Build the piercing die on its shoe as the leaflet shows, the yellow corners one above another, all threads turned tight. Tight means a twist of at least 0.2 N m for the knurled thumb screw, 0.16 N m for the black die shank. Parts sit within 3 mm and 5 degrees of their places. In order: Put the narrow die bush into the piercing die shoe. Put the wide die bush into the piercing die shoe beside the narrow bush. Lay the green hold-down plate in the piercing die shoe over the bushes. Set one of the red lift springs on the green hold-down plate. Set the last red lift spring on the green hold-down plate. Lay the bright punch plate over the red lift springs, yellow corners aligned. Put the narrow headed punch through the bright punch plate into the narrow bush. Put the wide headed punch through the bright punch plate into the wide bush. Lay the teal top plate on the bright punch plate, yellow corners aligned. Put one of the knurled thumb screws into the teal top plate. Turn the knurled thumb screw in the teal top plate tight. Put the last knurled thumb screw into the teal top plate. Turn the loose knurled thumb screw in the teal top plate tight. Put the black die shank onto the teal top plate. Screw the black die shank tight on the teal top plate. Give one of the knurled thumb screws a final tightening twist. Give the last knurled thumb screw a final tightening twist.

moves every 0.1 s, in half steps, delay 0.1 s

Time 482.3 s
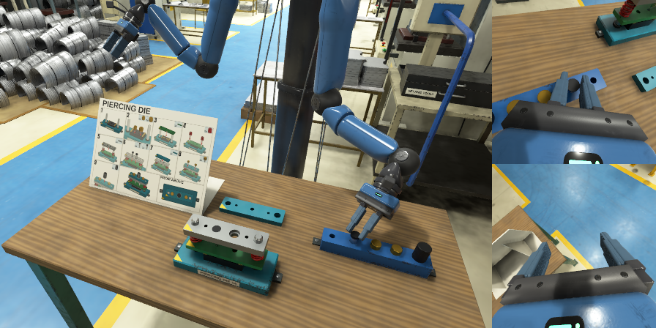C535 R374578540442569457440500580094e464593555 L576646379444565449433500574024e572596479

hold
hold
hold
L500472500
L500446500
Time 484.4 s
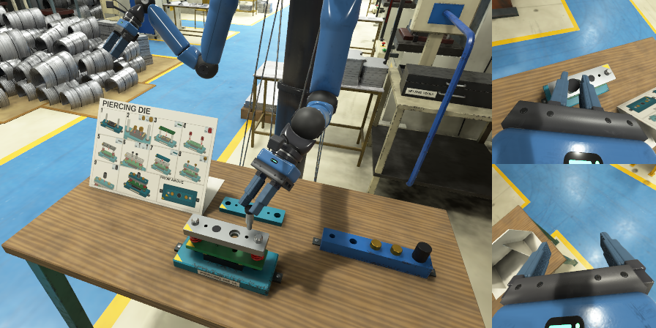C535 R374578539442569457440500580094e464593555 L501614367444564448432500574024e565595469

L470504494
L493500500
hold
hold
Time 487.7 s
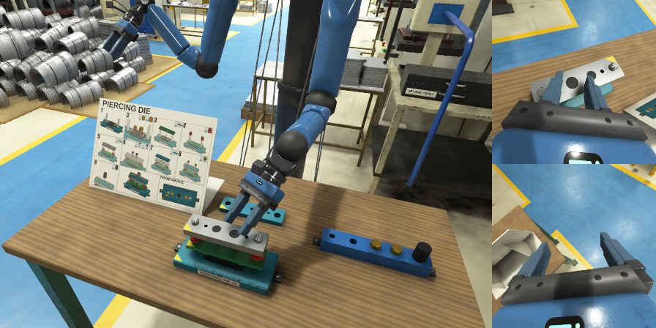C535 R374578539442570457440500580094e464593555 L501627371443566452437502578055e566595472

L535528604509564480512
L533554615510574482500
L531570614508576488507
L531576611507576497500
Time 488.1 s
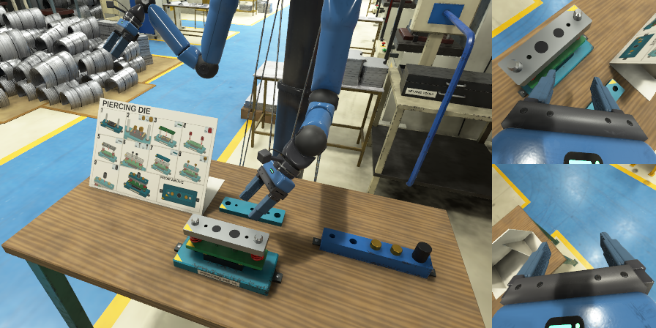C535 R374578540442569457440500580094e464593555 L508637395436576488484502599074e569596478

L532574606505572506504
L527558589503558509500
L519540564503542509500
L509522533504522505500
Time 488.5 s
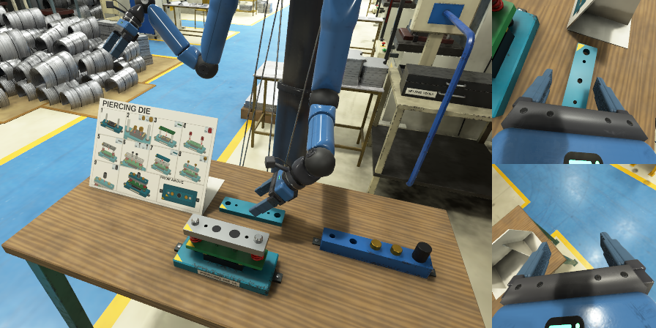C535 R374578539442569457440500580094e464593555 L514650414433572519528500596078e570596480

L503506509502508501500
hold
hold
L483520503499498497496
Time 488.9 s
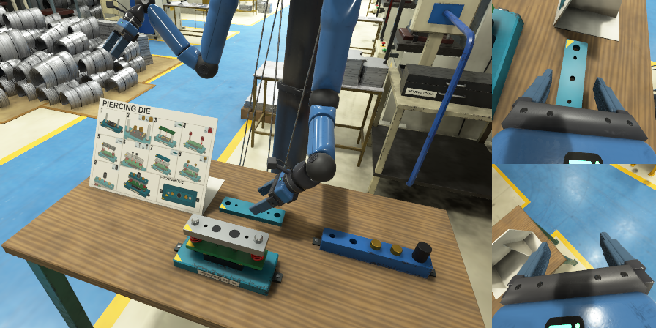C535 R374578539442569457440500580094e464593555 L514651415434572522531500595078e570596479

L470540509499498497490
L476544507
L488538504
L494524501
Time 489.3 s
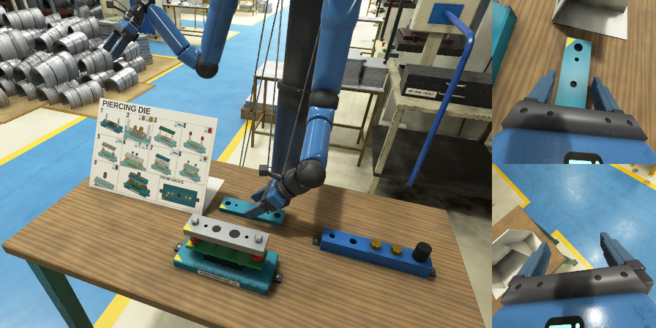C535 R374578539442569457440500580094e464593555 L509660416434572522531500595068e569596478

hold
hold
L502498501500498500460
L502500501500498500460
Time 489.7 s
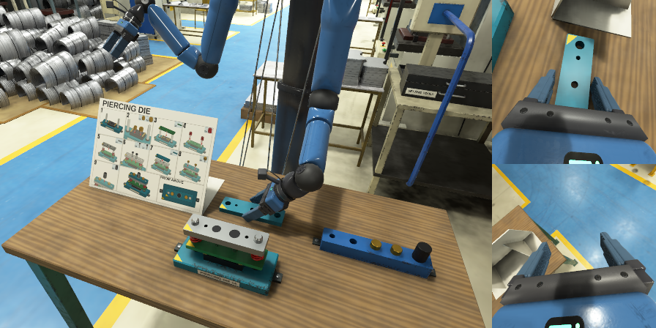C535 R374578539442569457440500580094e464593555 L509661416434572521530500595068e569596478

L500500500500500500460
hold
hold
L500500500500500500460
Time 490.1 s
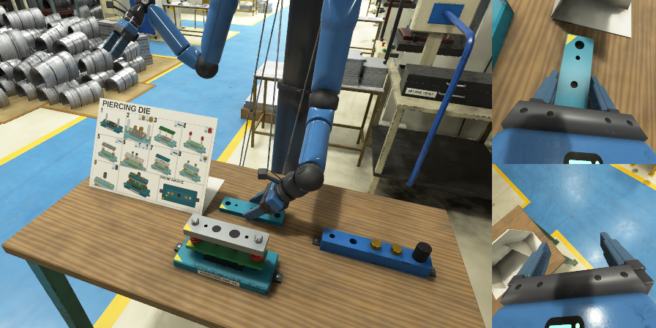C535 R374578539442569457440500580094e464593555 L509661417434572521530499595056e569596478

L501498498500500500490
L501498498500500500490
L501498498500500500490
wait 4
L497468493
L494434484
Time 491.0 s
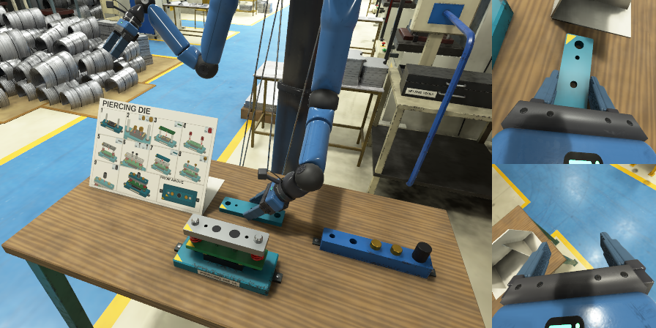C535 R374578539442569457440500580094e464593555 L509659416435573522530499595056e569596478

L485408461
L481394443
L474394429
L469406421
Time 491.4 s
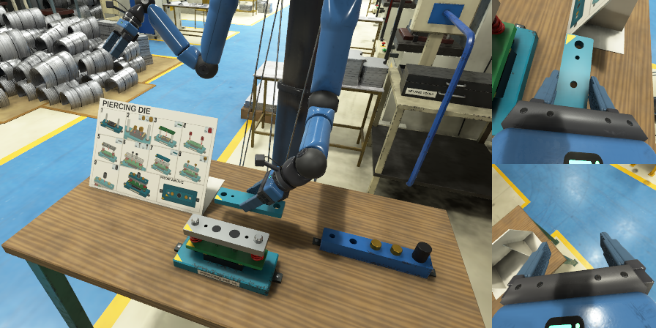C535 R374577539442569457440500580094e464593555 L505639404435573521530499595056e566595469

L466424411
L464438403498502503500
L463454398
L464466400
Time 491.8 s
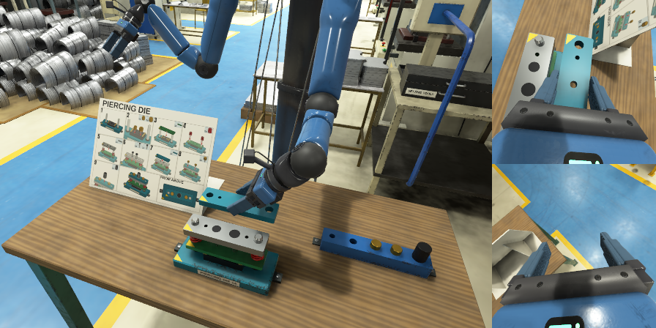C535 R374578539442570457440500580094e464593555 L497627383435572522532500595056e559588447

L470478419
L481486443
L492490473
hold
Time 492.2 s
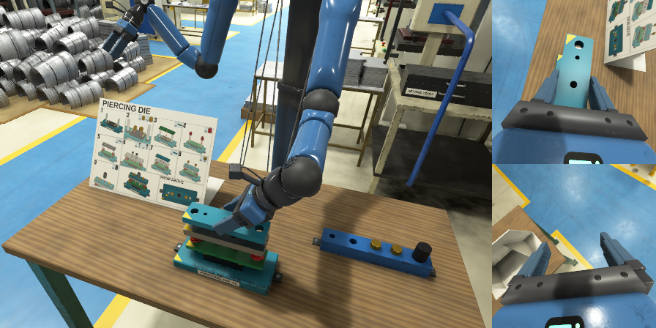C535 R374578539442570457440500580094e464593555 L491625369435572522531500595056e555580433

L505490503
hold
L503490502501500503500
L502492501
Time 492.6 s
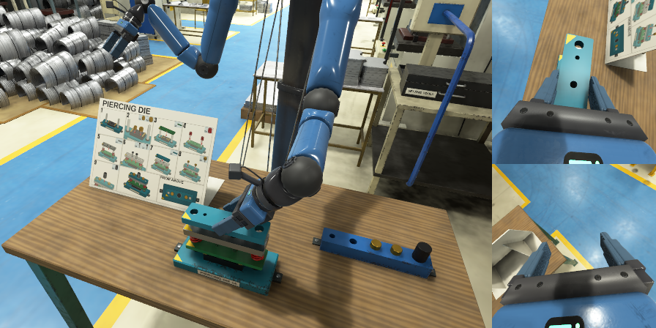C535 R374578539442569457440500580094e464593555 L492625370434572522531500595056e555581433

L502496501
L501498503
L501500506
L501502506500500500500
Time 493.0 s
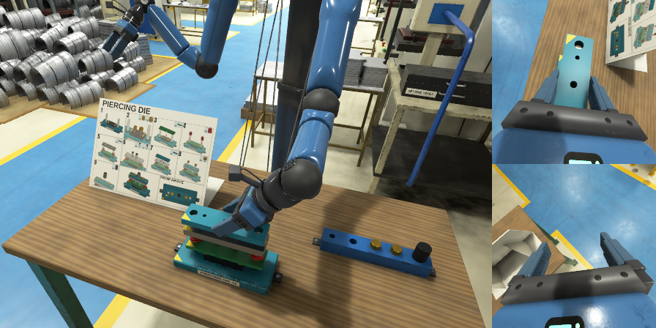C535 R374578539442570457440500580094e464593555 L491626370434572522531500595056e555581433

L502502504
L502502501
L502502501
L503502502
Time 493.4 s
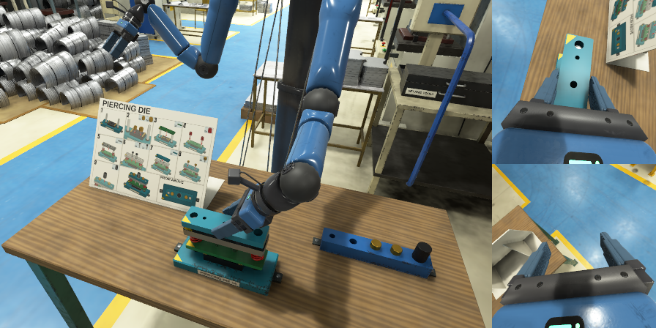C535 R374578539442569457440500580094e464593555 L491628370434572522532500595056e554580433

L501504503
L499506502
L499506502500500500511
hold
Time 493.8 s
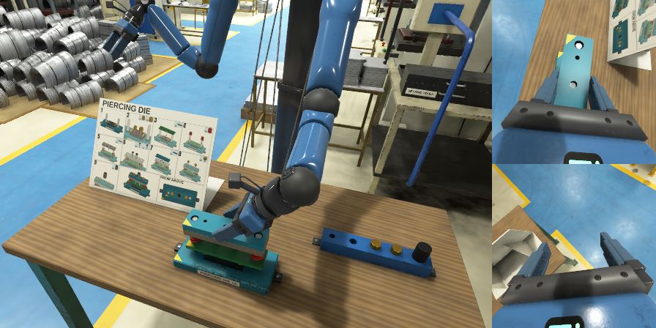C535 R374578539442569457440500580094e464593555 L491631370434572522532500595056e554580433

hold
hold
hold
hold
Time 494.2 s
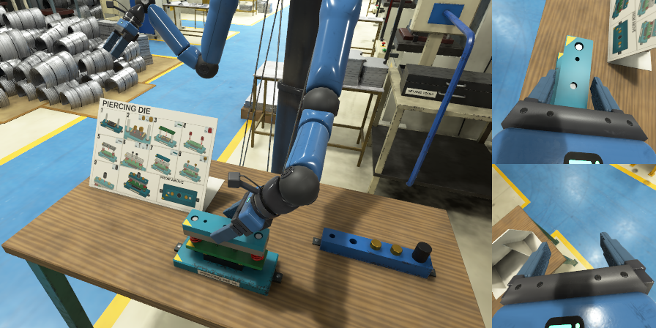C535 R374578540442569457440500580094e464593555 L491630370434572522532500595067e554580433

hold
hold
hold
hold
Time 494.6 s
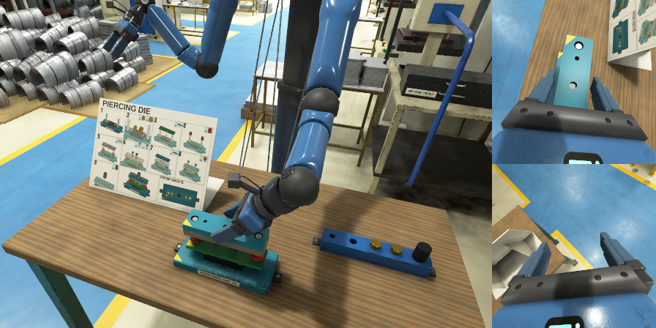C535 R374578539442569457440500580094e464593555 L491631370435572522531500595067e554580433

hold
L527478496499500497500
L558460493497500493492
L592462497495500487500
L616476507493500478488
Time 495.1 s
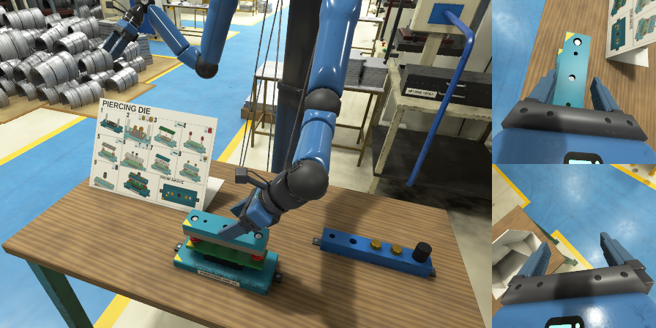C535 R374578539442569457440500580094e464593555 L500625369437575521531500595067e559582435

L629494510492500473500
L631512510491500470485
L630524509491500470500
L630530509491500470497
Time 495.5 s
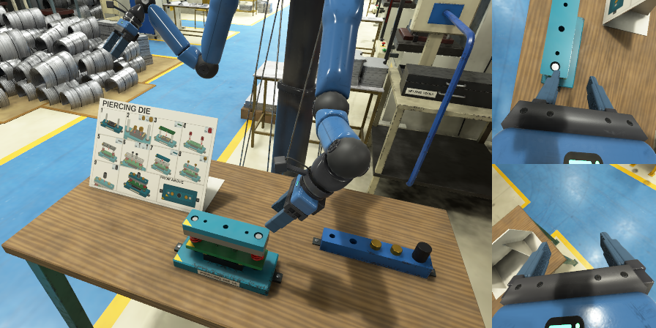C535 R374577540442569457440500580094e464593555 L528625371454587515531500595052e566587442

L630534509491500470500
L629536510490500472500
L629538510490500472500
L630540509491500470495
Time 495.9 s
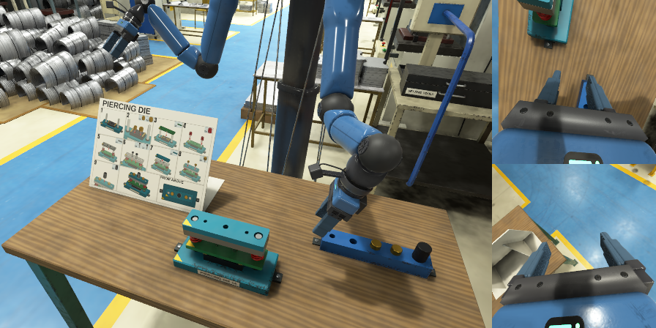C535 R374578539442569457440500580094e464593555 L557632374473596508530500595049e571590449

L628538508491500470500
L621536507490500472500
L599530507491500477500
L572522505495500482500
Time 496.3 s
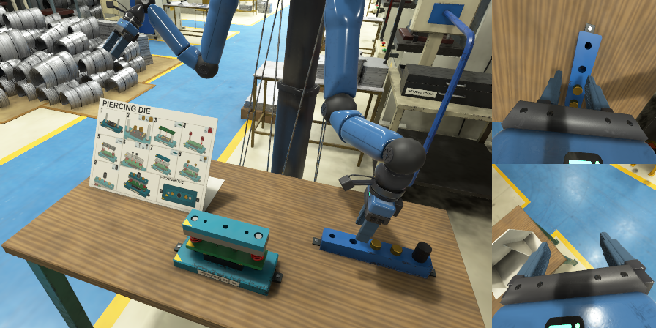C535 R374578539442569457440500580094e464593555 L584640376494600501530501595044e575591454

L539512503
hold
L501500498
hold
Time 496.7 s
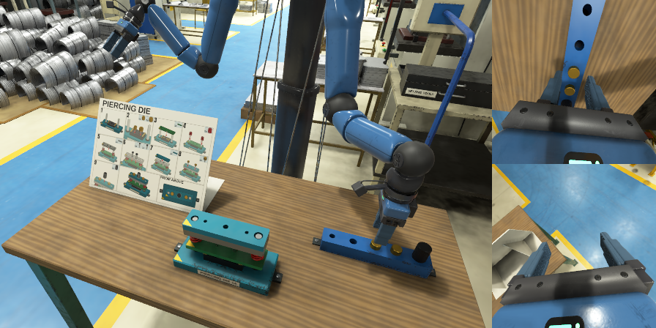C535 R374578539442569457440500580094e464593555 L591643376499600500530500595044e576591454

hold
hold
L503522499498500499495
L504546501498500499493
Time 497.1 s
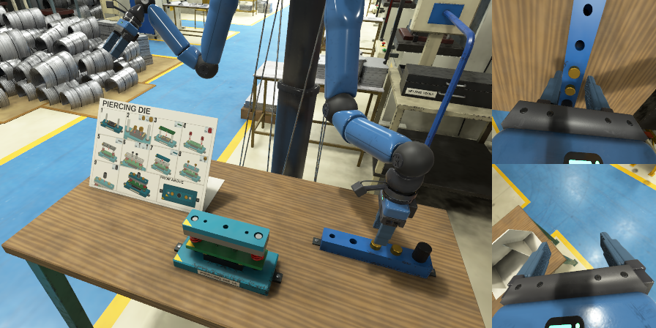C535 R374578539442569457440500580094e464593555 L591645376500600500530500595044e576592454

L503550499
L501538498
L500520500
L502506501
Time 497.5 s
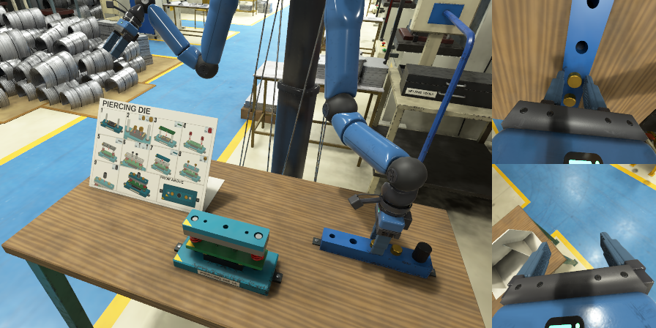C535 R374578539442569457440500580094e464593555 L591653376500600500530500595037e576592455

hold
L500498500500500500463
hold
L500500500
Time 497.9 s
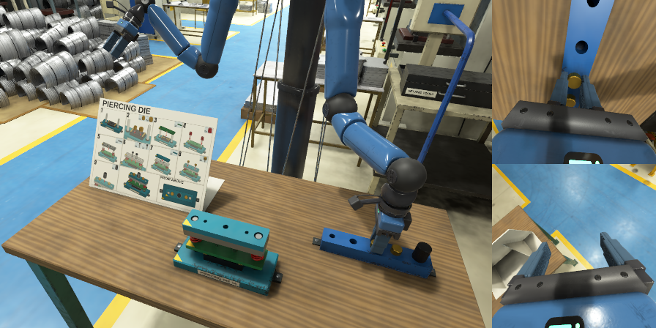C535 R374578539442569457440500580094e464593555 L591653376500600500530500595024e576592454

hold
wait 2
L500474500
L497446501
L480436501500496500500
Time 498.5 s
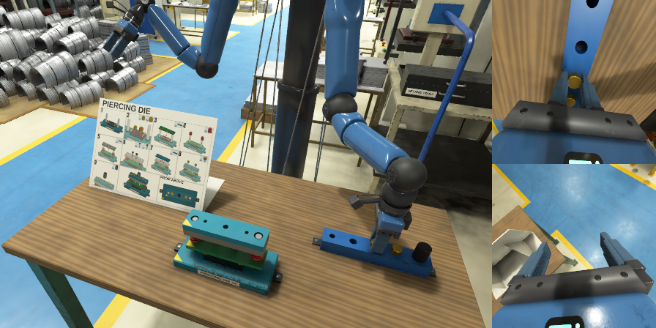C535 R374578539442569457440500580094e464593555 L591649376500600500530500595024e575592455

L458438501500492500500
L432446500501486498500
L412454498500482500500
L397458498500480500500
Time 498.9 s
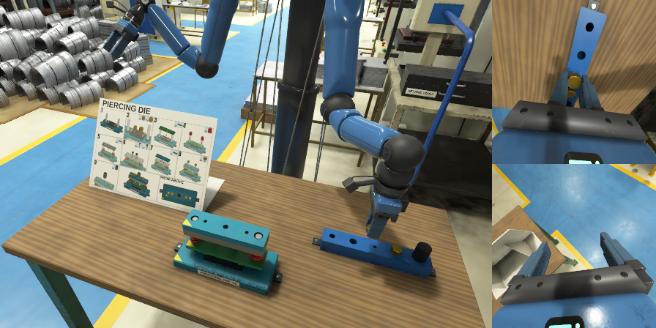C535 R374577539442569457440500580094e464593555 L580636376501600500522500598024e572592454

L392460499502478501500
L390460498502478501500
L390460498499478502500
L390462498495478504500
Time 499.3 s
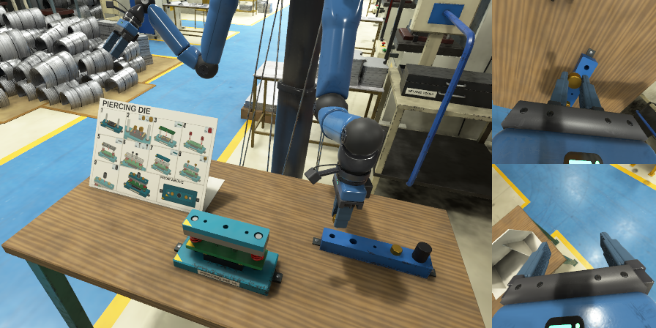C535 R374578539442569457440500580094e464593555 L556627375501600500505500600024e565590451

L390462495492476504500
L387466495492476504500
L386470497494478505500
L385478499499478504500
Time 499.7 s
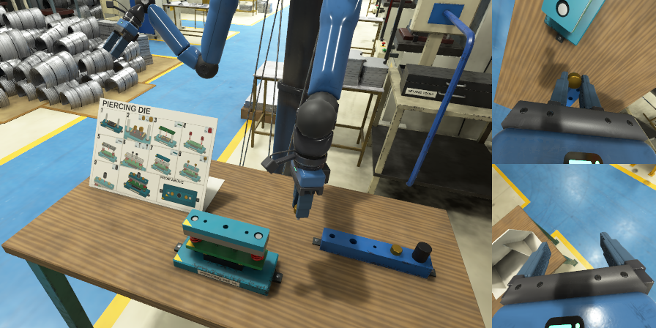C535 R374578539442569457440500580094e464593555 L531620374499600495488505599024e556588447

L385484499506476502500
L385494499508476498500
L386502500508476498500
L386512500506476499500
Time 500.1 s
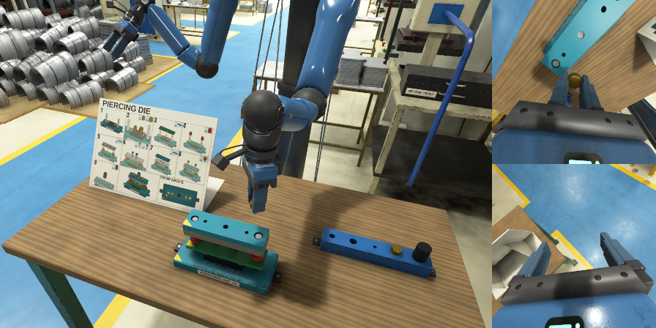C535 R374578539442569457440500580094e464593555 L505617374500600499470501595024e543581439

L393518500500478500500
L415520500499482502500
L442518499499488502500
L472510498499494502500
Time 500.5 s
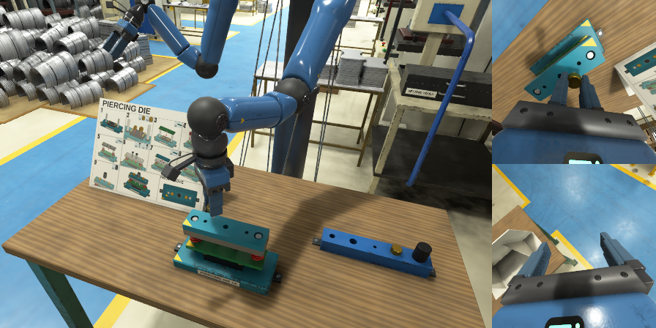C535 R374578539442569457440500580094e464593555 L483621374501600500456500590024e532573435

hold
hold
hold
hold
